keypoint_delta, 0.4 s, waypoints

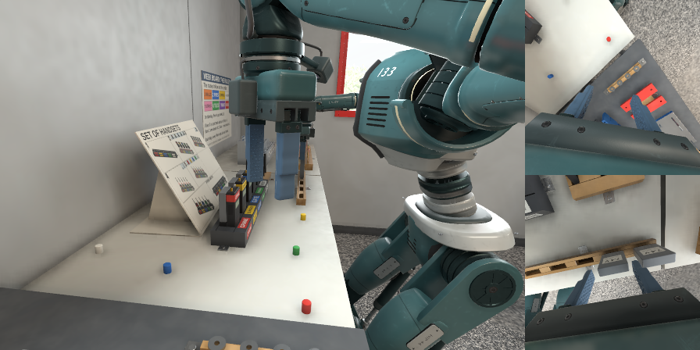R 170 225 1178, 0 100 0, 13 0 99, 67. L 9 95 334, 0 100 0, 44 0 -90, 67. Base. Camera 346, 0 26 97, 100 -2 0

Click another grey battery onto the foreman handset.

R500529500500501500500501500 L500500500 B500500500
